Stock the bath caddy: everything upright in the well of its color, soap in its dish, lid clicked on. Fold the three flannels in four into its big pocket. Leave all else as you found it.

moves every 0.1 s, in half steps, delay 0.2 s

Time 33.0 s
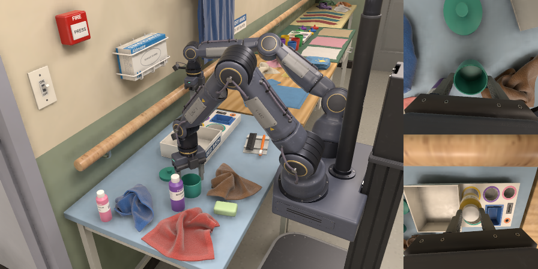C530 R483670610501600500537500593038e560606597 L480698503500600500588500547075e518579470

R501514502
R500508500
R502502499
hold
hold
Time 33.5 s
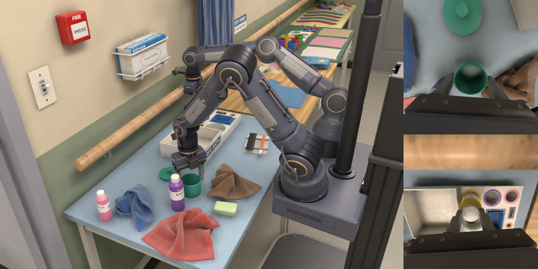C530 R482675611501600500537500593038e559608597 L480698503500600500588500547075e518579470

hold
R502500499
R502504499
R502510499
R502514499
R502518499
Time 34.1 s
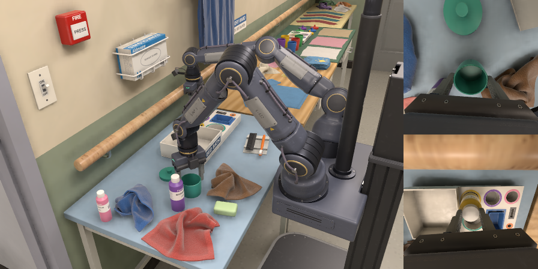C530 R482676611500600500537500593038e559608597 L480698503500600500588500547075e518579470

R502520499
R503520501
R503520501
R502520499499500503500
R504520498
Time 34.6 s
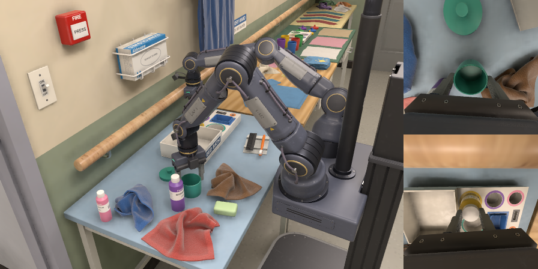C530 R482681611500600500537500593038e559610598 L480698503500600500588500547075e518579470

R504512498
R502508499
hold
hold
hold
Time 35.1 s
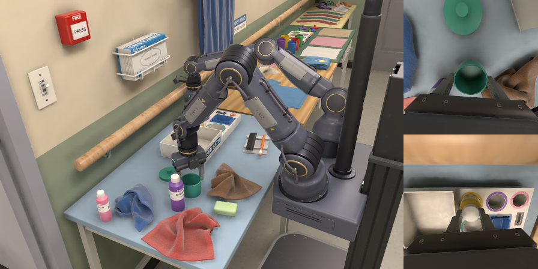C530 R482685611500600500537500593038e559610599 L480698503500600500588500547075e518579470

R502502499500498500519
hold
hold
hold
hold
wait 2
